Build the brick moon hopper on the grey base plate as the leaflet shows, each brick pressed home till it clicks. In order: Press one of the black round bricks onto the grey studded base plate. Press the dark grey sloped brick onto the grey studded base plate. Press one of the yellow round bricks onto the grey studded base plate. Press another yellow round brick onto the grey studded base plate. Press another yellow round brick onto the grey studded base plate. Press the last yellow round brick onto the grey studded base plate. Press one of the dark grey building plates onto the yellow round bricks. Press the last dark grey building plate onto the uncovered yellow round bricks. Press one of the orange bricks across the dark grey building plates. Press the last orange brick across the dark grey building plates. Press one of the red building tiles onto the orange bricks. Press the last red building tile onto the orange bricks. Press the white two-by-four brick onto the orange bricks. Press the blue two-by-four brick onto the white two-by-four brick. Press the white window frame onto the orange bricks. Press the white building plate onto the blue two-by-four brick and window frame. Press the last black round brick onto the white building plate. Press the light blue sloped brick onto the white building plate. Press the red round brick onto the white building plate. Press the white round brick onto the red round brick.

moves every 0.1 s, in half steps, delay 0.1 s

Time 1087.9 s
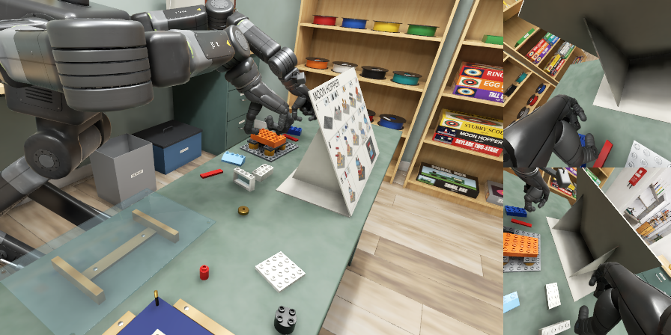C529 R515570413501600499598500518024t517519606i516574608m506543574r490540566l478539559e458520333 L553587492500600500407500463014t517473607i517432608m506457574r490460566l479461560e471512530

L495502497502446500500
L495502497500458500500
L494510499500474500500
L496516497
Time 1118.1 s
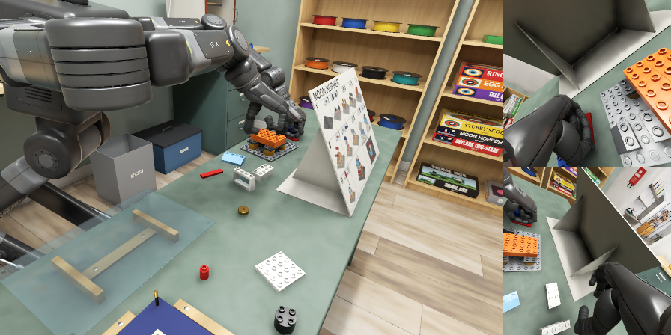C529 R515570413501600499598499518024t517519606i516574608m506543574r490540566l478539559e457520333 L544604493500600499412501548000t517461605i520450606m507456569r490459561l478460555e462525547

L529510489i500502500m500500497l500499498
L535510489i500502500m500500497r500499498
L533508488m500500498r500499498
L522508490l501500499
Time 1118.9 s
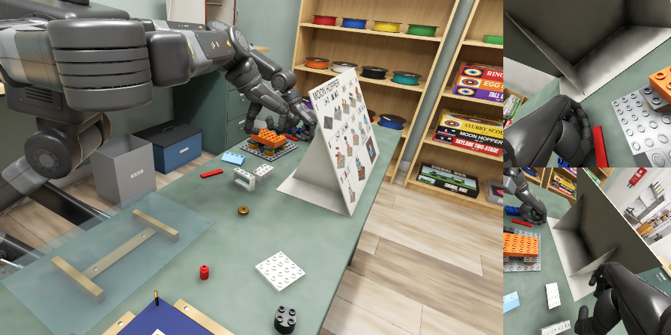C529 R515570413501600499598500518024t517519606i516574608m506543574r490540566l478539559e458520333 L553606491500600499412500548000t518461606i520450607m507456565r490457558l479459552e468530540

L496476497
L496462497t500500499i499498499m500500502r500501501l500500501
L495458497t500507501i498489500m500500506r500502504l501502503e500490500
L495470497t500510501i498484501r500502506l500501504e503494496
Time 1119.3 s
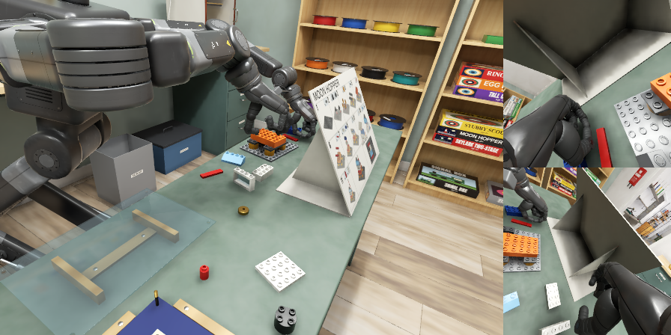C529 R515570413501600499598500518024t517519606i516574608m506543574r490540566l478539559e457520333 L554601491500600499412500548000t517461606i519450607m507456565r490458558l479459553e467528540

Lt500511501i498486501m500500503r500501504
Lm499500502l500500502
Lm499500504r500500502l500500502
hold
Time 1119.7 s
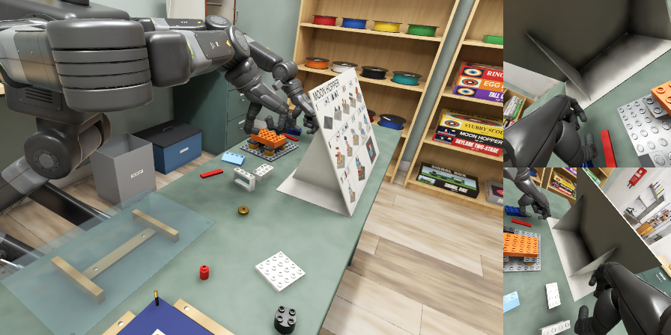C529 R515570413501600499598500518024t517519606i516574608m506543574r490540566l478539559e458520333 L554598491500600499412500548012t517472607i517433608m506456571r490459563l479460557e467525541

L495496497m500500502r500500502l500500502
L495490497r500500502
L496474497500496500500
L496456497502486500500
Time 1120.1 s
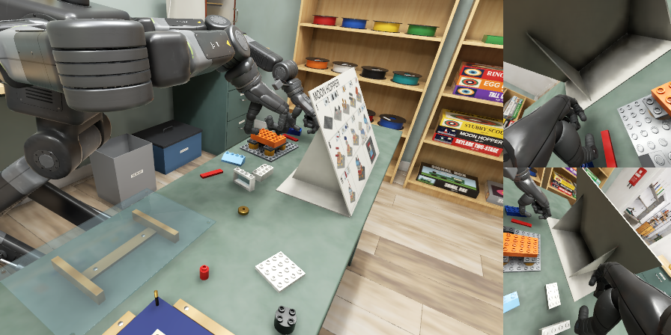C529 R515570413501600499598500518024t517519606i516574608m506543574r490540566l478539559e458520333 L554597491500600499412500548014t517473607i517432608m506456574r490460565l478461559e467525541

L495452497502472500500
L493460496502456500500
L493476496500444500500e509462475
L495490497500436498500
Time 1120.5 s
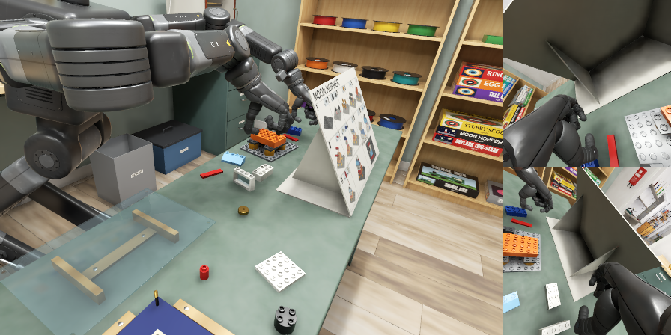C529 R515570413501600499598499518024t517519606i516574608m506543574r490540566l478539559e457520333 L553589491500600500405500531014t517473607i517432608m506456574r490460566l478461559e466517540

L496498497500432498500
L495502497500432500500
L495500497500432500500e524514460
L495500497500432500500
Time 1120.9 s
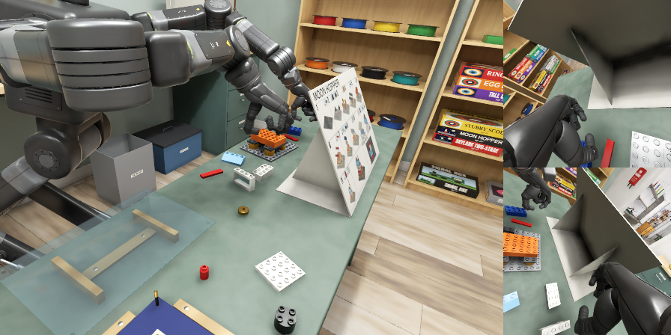C529 R515570413501600499598500518024t517519606i516574608m506543574r490540566l478539559e458520333 L553587491500600500401500487014t517473607i517432608m506456574r490460566l478461559e469511534

L495502497500432500500
L496500497500434500500
L495502497500444500500
L495502497500458500500
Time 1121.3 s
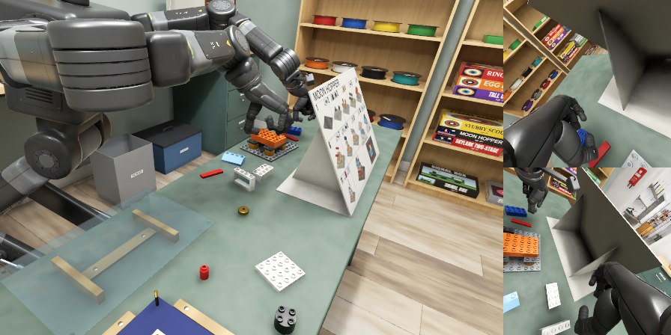C529 R515570413501600499598500518024t517519606i516574608m506543574r490540566l478539559e458520333 L553587491501600500417500444014t517473607i517432608m506456574r490460566l478461559e473513525

L496508499502476500500
L496518499502490502500
L496522499
L496516499500498500500
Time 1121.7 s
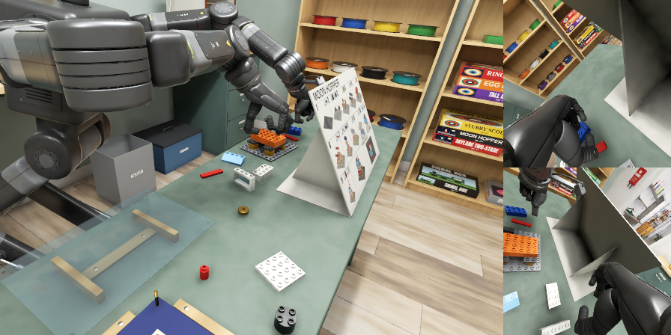C529 R515570413501600499598499518024t517519606i516574608m506543574r490540566l478539559e458520333 L553589491500600500431500428014t517473607i517432608m506456574r490460566l478461559e475515520

L498508500
L496504497
hold
hold
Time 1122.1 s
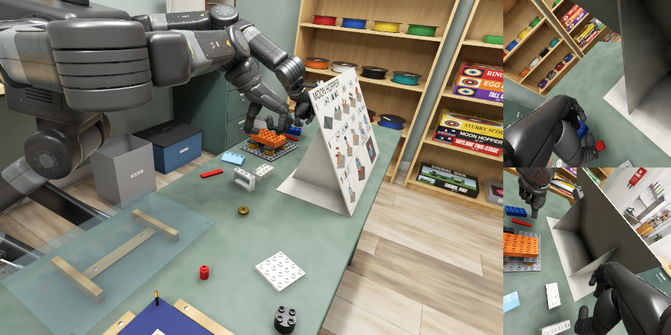C529 R515570413501600499598499518024t517519606i516574608m506543574r490540566l478539559e458520333 L553591491500600500431500427014t517473607i517432608m506456574r490460566l478461559e475516520

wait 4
L496494499t500495500i501505500
L496484499500502500500e500498498
L494464499500510500500i501505500e494484509
L492450498500520500500i500505500e488476522
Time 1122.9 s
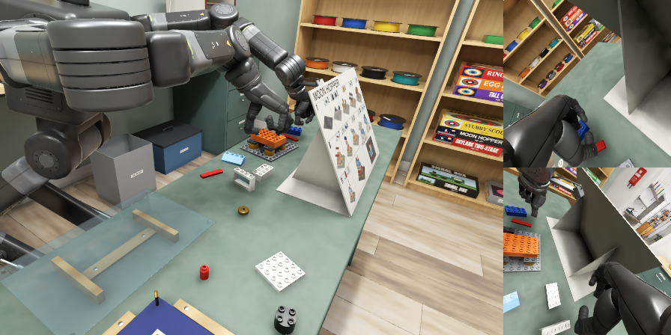C529 R515570413501600499598500518024t517519606i516574608m506543574r490540566l478539559e458520333 L553589491500600500431500428008t517469607i518436608m506456574r490460566l478461559e475515520

L488456500500536500500t500499500i500505500e480478541
L485468501500552500500t500498500i500505500
L483484505500562500500t500497500i501506500
L481494504500566500500t500497500i501506500
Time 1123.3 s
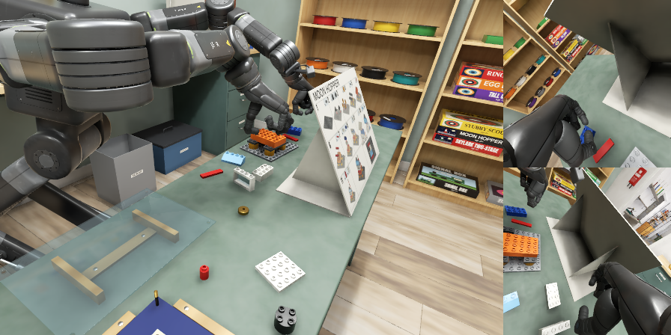C529 R515570413501600499598499518024t517519606i516574608m506543574r490540566l478539559e458520333 L551581492500600500413500450003t517467607i518442608m506456574r490460566l478461559e471509527

L479500502500568500500t500497499i501506499
L479502502500570500500t500497499e473516554
L479502502498568500500t500497500e472516549
L479500502498566500500t500497500
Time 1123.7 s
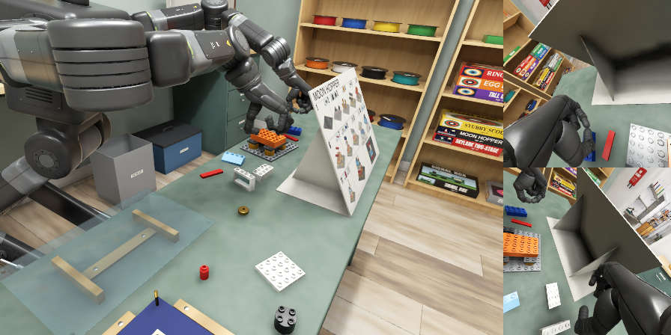C529 R515570413501600499598500518024t517519606i516574608m506543574r490540566l478539559e458520333 L547581493500600501400500495000t518463606i519448608m506456574r490460566l478461559e465510540

L479500502500564500500t500496500i500501500
L481504502500562500500t500495500
L485514501500548498500t500498500
L488530500500534500500t500498498i500503498m500500499r500500499
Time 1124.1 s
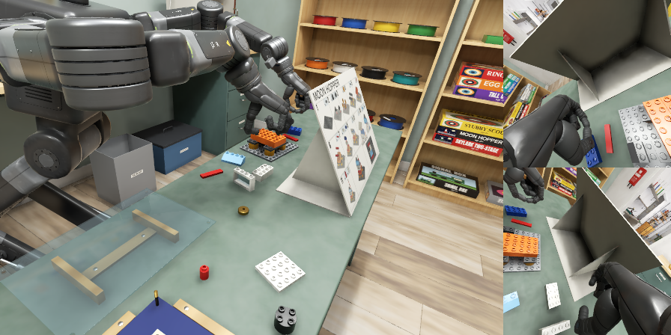C529 R515570413501600499598500518024t517519606i516574608m506543574r490540566l478539559e457520333 L544581494500600500407500538000t517460607i519448608m506456574r490460566l478461559e460513548

L492548498500518500500m500500497r500500497l500500498
L494558499m500500497e514536493
L495550497m500500497r500500497l501500497e512524490
L495530495m500500497r500500497e510520492
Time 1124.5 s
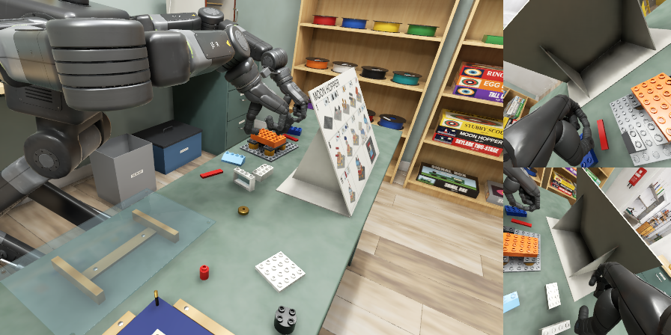C529 R515570413501600499598500518024t517519606i516574608m506543574r490540566l478539559e457520333 L543591494500600500412500548000t517460606i519449607m506456571r491460564l478461557e460519549

L496512497l500499498
L495506497r499499498
hold
hold
hold
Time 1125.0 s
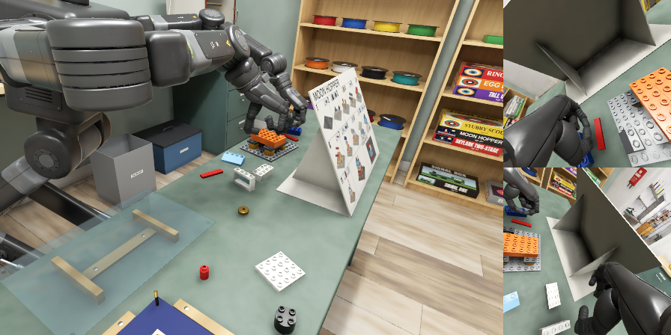C529 R515570413501600499598499518024t517519606i516574608m506543574r490540566l478539559e457520333 L543593494500600500412500548000t517460606i519449607m506456569r490459561l478460555e460520549

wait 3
L496512497
L496526499
L496540499
L496542497
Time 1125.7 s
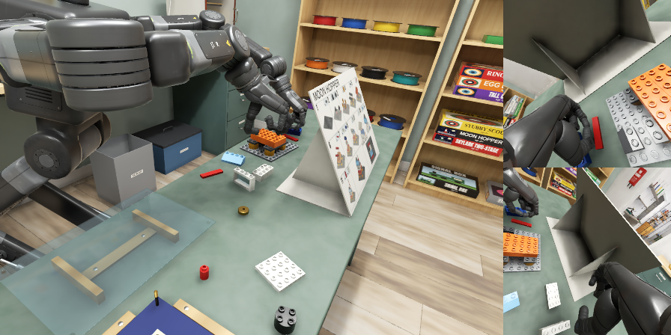C529 R515570413501600499598499518024t517519606i516574608m506543574r490540566l478539559e457520333 L543597494500600500412500548000t517460606i519449607m506456569r490459561l478460555e461522549

L495538497
L493530496
L495522497
L497518495
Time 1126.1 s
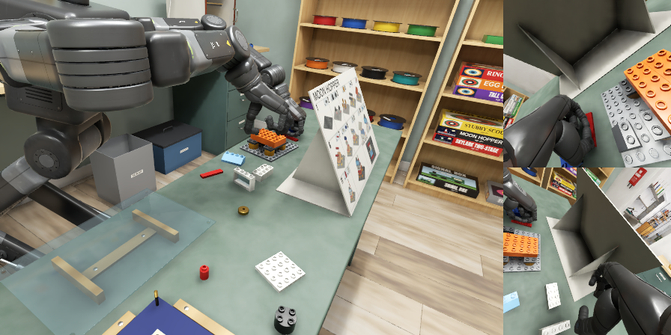C529 R515570413501600499598500518024t517519606i516574608m506543574r490540566l478539559e457520333 L543604494500600500412500548000t517460606i519449607m506456569r490459561l478460555e462525548

L499510496i500501499
L503510495i501502500
L516510493t501496499m500500498r500499499l501500499
L529510489m500500497r500499498l501500498e525516466
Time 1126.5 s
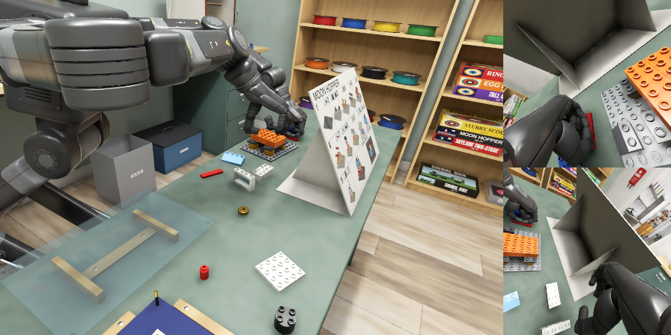C529 R515570413501600499598499518024t517519606i516574608m506543574r490540566l478539559e457520333 L545604493501600499412501548000t517461605i520450606m506456568r490459561l478460555e462526547

L535510489i500503499e528522461
L535510489m500499498r500499498l500499498
L524508491
L512502492
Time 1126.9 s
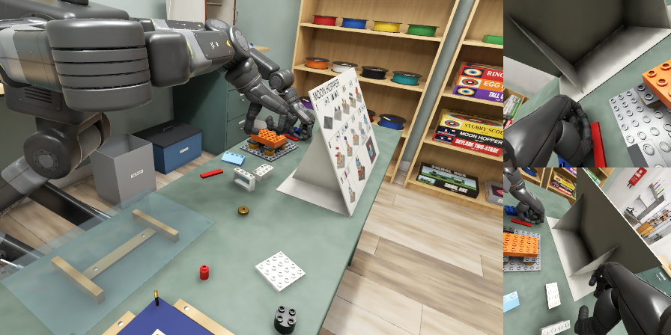C529 R515571413500600499598500517024t517519606i516574608m506543574r490540566l478539559e458520333 L552606492500600500412500548000t518461606i520450607m506456565r490458558l478459553e467528541

L501498496
L497496495
L497486495
L496476497i500503498
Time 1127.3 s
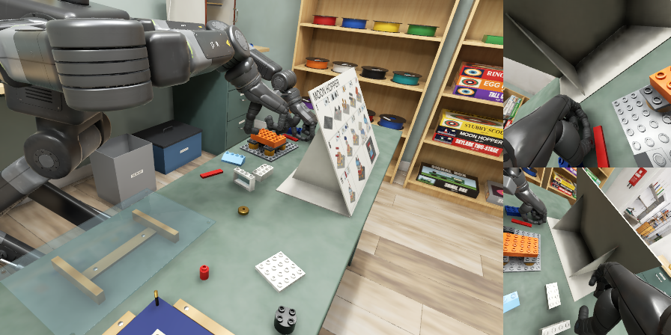C529 R515570413501600499598499518024t517519606i516574608m506543574r490540566l478539559e457520333 L554605491500600500412500548000t517461606i520450607m506455565r490457558l478458552e468529540

L496462499t500500499i499498499m500501502r500501501l501500501
L494460499t500507501i498489501m500499504r500502504l501501504
L495470497t500512501i498484500m500500505r500503505l501502506
Lt500512501i498486501r500501506l500501503
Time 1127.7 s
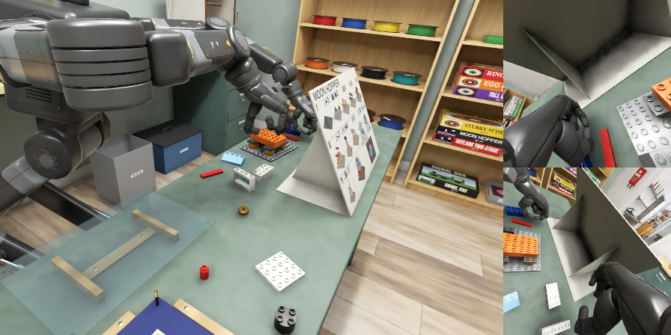C529 R515570413501600499598499518024t517519606i516574608m506543574r490540566l478539559e457520333 L554598492500600500412500548000t517464606i519443607m506455568r490459560l479459555e467526541

Lm500500503r500500504l500500502
Lm500501505r500500502l500500502
Lm500501504r500500502
L495496497r500500501
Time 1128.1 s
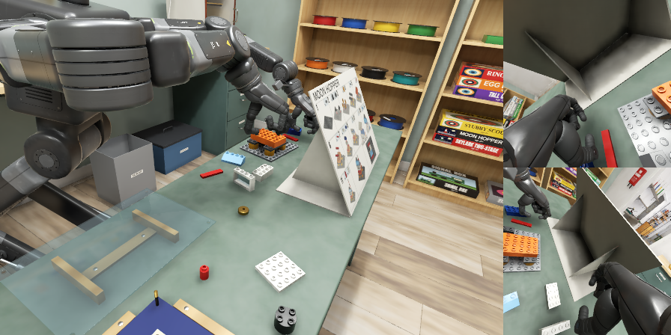C529 R515570413501600499598500518024t517519606i516574608m506543574r490540566l478539559e457520333 L554598491500600500412500548014t517474607i517433608m506456573r490460565l479460558e467526541

L495490497l500501501
L495474497500494500500
L496456497500486500500e501474494
L496450497500472500500e502460490
